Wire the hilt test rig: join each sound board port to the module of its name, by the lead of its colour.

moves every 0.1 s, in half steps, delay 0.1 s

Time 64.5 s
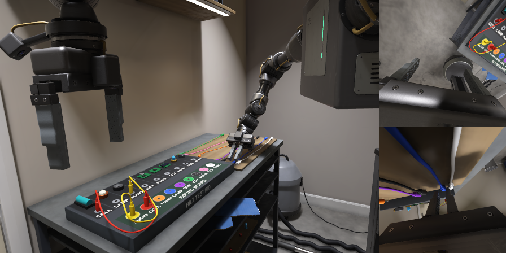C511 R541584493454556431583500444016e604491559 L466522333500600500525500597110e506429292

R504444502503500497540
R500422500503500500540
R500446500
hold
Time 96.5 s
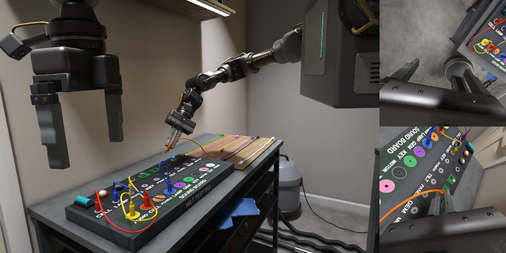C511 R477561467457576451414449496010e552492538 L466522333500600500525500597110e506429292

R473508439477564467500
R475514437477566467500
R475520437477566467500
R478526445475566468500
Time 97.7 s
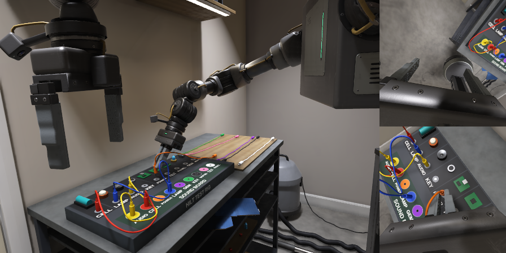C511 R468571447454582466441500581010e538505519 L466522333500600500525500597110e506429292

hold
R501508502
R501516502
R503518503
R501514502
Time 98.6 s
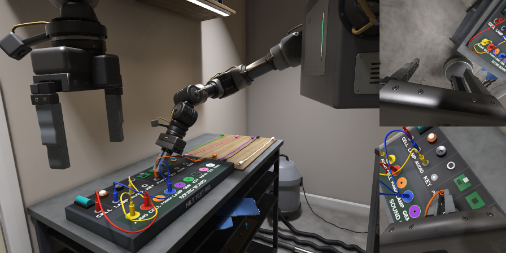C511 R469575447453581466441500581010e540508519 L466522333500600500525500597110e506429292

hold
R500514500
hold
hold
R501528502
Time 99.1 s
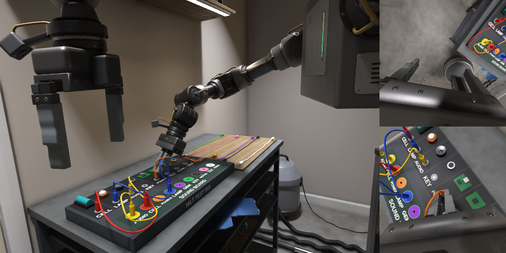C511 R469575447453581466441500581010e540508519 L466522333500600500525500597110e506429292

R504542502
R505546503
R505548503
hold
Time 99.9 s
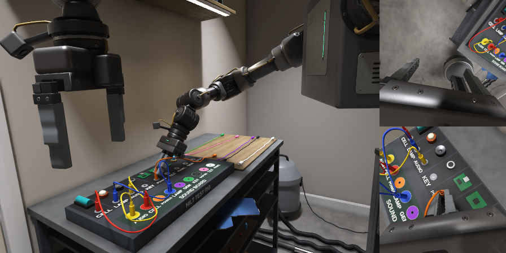C511 R469577447451580465441499581011e541510519 L467522333500600500525500597110e506429292

R502506499
R502498499
R502494499502500496500
hold
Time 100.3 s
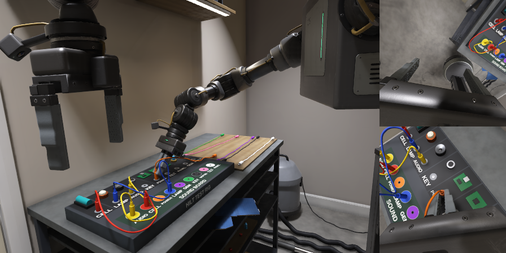C511 R468577447454582466441500581011e540509518 L466523333500600500525500597110e506429292

hold
hold
hold
R503492500500500500511
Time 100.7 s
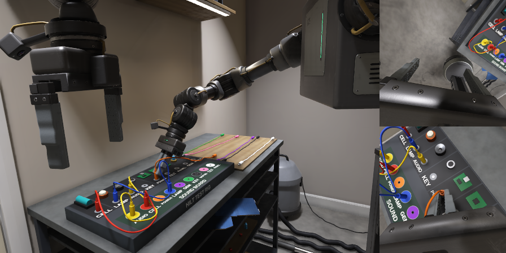C511 R468577447454582466441500581011e540509518 L466522333500600500525500597110e506429292

hold
R503494500
hold
R503500500
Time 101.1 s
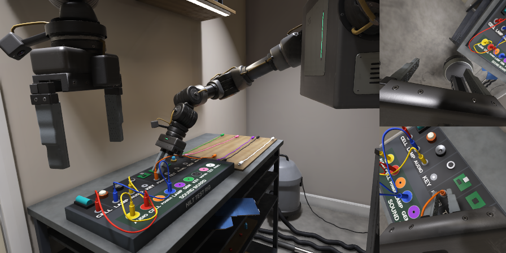C511 R469576447453582466441500581022e540508518 L466522333500600500525500597110e506429292

R508488506
R517472514
R531456529e517470538
R543448540502500499500e522458550
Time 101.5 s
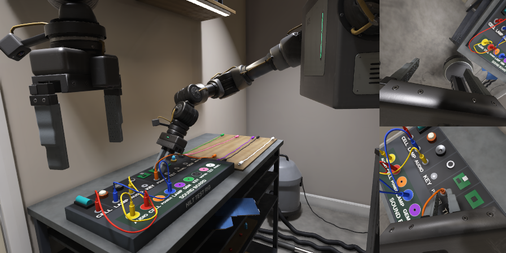C511 R471573448454582466441500581022e541506522 L466523333500600500525500597110e506429292

R551446556508496491500
R559454568514492480500
R561462580522488470500
R563474585527486464540
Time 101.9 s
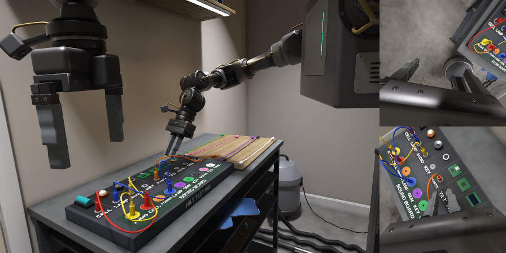C511 R482562460462587470438500579022e544494531 L466522333500600500525500597110e506429292

R562486589533486461540e477410501
R561494592537486460540e471396491
R557502593537484460538e465396478
R556508592537484463500e468412469 Le498498501
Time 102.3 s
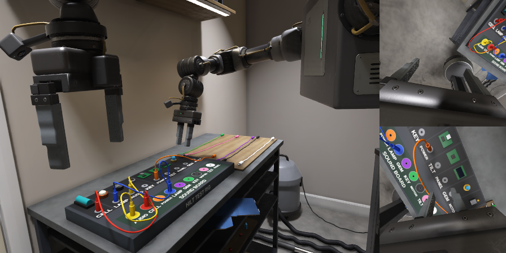C511 R494560478487599488431500572053e540476530 L466522333500600500525500597110e506429292

R554516593538484464500e466424461
R556518595541486465500e461436449
R553522592539486466500e459454440
R549526587541484467500e459482440
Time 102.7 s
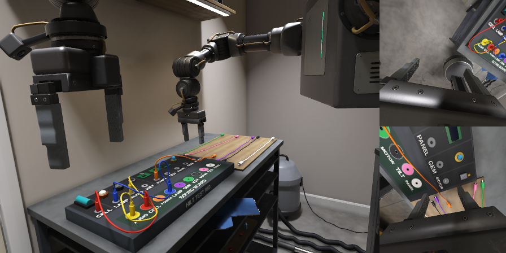C511 R505563496511598514424500564070e533463521 L466522333500600500525500597110e506429292

R544534578541484467500e456516434
R536538566540486470500e454538426
R525542544537488476500e453544421
R514536525530490482500e459540422
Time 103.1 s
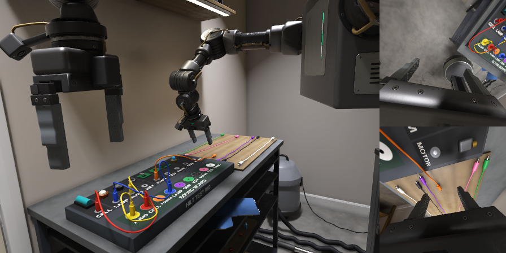C511 R513570511529587541418500557070e524468508 L466522333500600500525500597110e506429292

R507522508516492488500e476524444
R501508502
hold
hold
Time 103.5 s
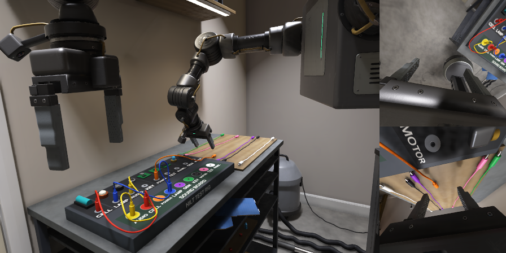C511 R514573513532580551415501553070e521471501 L466523333500600500525500597110e506429292

hold
R529510512507496496460
R554524522515492493460
R557548522518488490460
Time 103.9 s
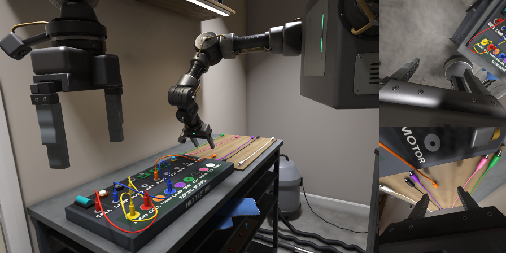C511 R518575514533578554414500551067e521473501 L466523333500600500525500597110e506429292

R537560515516488491465
R517552507
R504530502504498499500
R499512498
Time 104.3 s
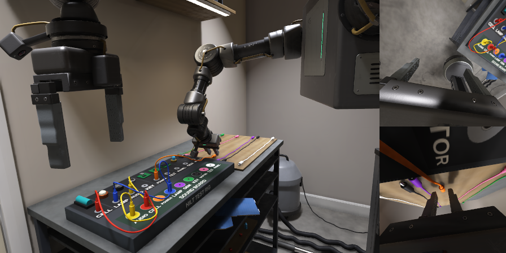C511 R524585517533571562411500546025e521484497 L466522333500600500525500597110e506429292

R500506500
R500502500
hold
hold
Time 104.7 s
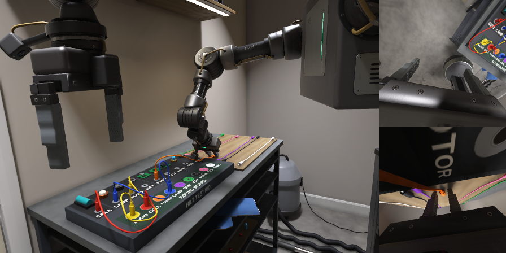C511 R524586517533571563411500546025e521485496 L466522333500600500525500597110e506429292

R500500500500500500475
R500498500
hold
hold
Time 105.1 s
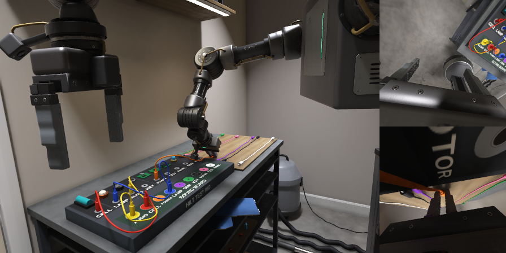C511 R524586517533571563411500546011e521485497 L466522333500600500525500597110e506429292

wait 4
R500504500
R500508500
R500512500
R500516500
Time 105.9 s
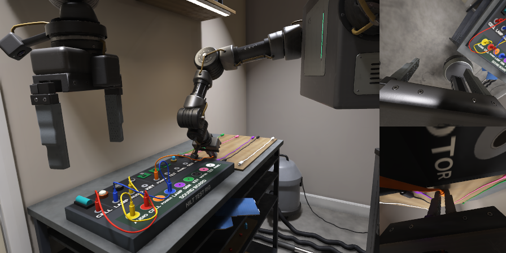C511 R524586517533570563411500546011e520486496 L466522333500600500525500597110e506429292

hold
hold
hold
hold
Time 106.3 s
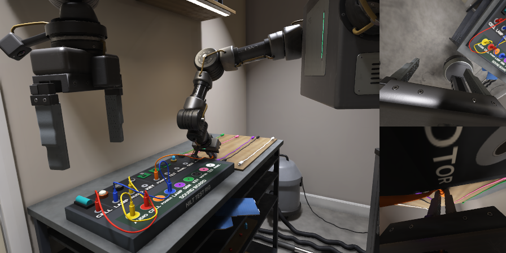C511 R524586517533570564411499546011e520487495 L466523333500600500525500597110e506429292

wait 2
R502494499
R500472497
R498440494490504504500e503430531
R494416484484508509500e508406546
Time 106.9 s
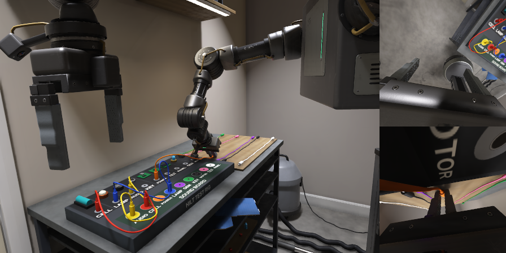C511 R524583517532571562411500546011e521480498 L466523333500600500525500597110e506429292

R487400469476514512500e520388557
R482402455472516516500e530392559
R472408440469518519500
R466420424469518519500
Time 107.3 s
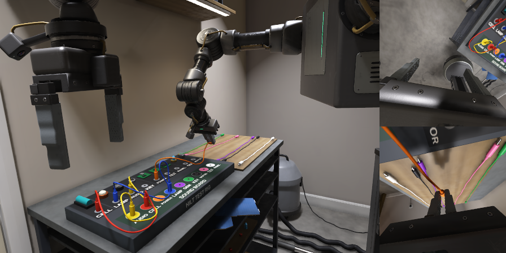C511 R521564510529583547416499554011e526459509 L466523333500600500525500597110e506429292

R460432411470518521500
R456446403469516522500
R453458400470516523500e512468508
R453468397470518523500e507480502
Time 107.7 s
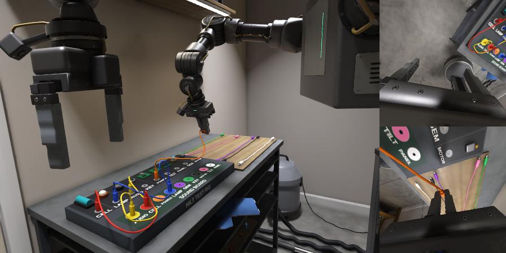C511 R512551492520595525423500563011e530450513 L466522333500600500525500597110e506429292

R452476393471518525500e502492499
R452484393473518526500e497504497
R451490392474516528500e492510491
R450496390474516528500e487518485
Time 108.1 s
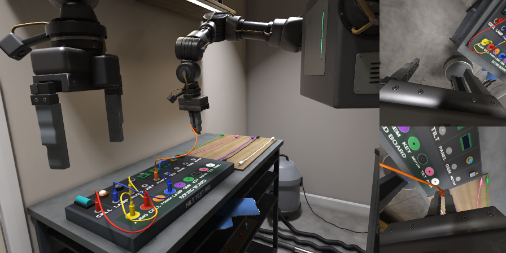C511 R503547471505600505431500572011e529449511 L466522333500600500525500597110e506429292

R450500390475516527500e483524480
R448502389475518529500e481526475
R448508389477518531500
R448512391477516531500
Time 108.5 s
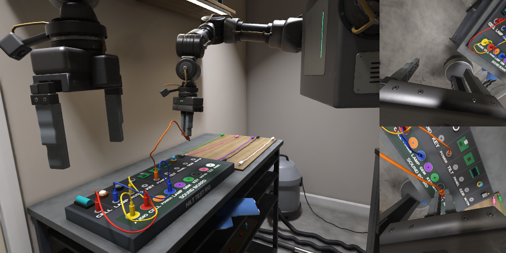C511 R492547449485598489440500580011e525454506 L466523333500600500525500597110e506429292

R448520391479516531500
R450530393481518533500e470552441
R452544396481518533500
R456558406482516534500
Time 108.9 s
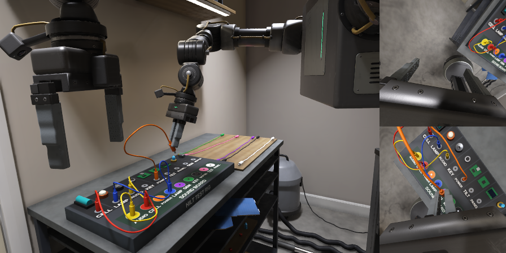C511 R482551427463590479450500587011e519464495 L466522333500600500525500597110e506429292

R464574425483516536500
R475582447485516534500e497604469
R486574472486514530500e505590485
R494560487490512525500
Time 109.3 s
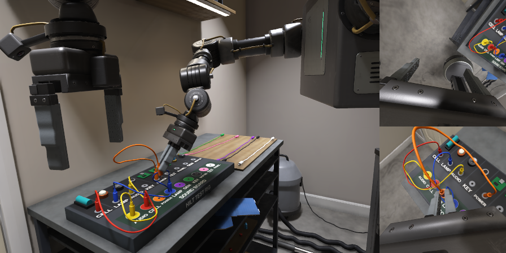C511 R475565413442577474460500592011e518484488 L466523333500600500525500597110e506429292

R499536498
R501522502500502506500
hold
hold
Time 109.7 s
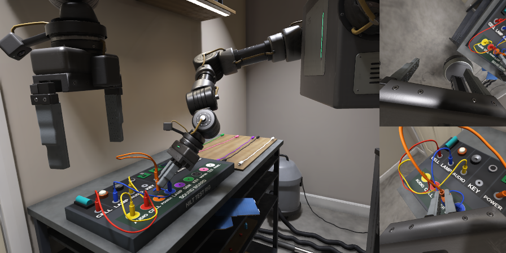C511 R475571412434571474464500593011e519490488 L466522333500600500525500597110e506429292

hold
hold
hold
R500510503
